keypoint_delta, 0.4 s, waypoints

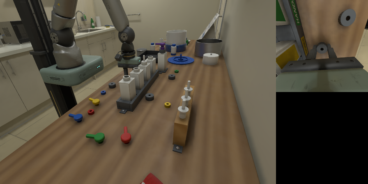R -59 316 704, 0 100 0, -93 0 38, 35. Base. Camera 330, -3 49 87, 100 7 0

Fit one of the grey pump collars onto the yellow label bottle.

R502486499495500502504500497 B500500500
